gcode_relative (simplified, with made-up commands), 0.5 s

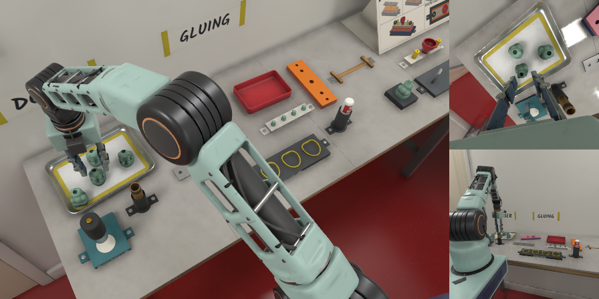R 601 218 83, 0 1 -100, -25 -97 -1, 40. Base. Camera 37 204 906, 45 -29 -84, -52 -85 1

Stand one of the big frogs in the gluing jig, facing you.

G91 G1 X6.4 Y1.4 Z-23.6 A0.0 B0.0 C1.5 S40.1
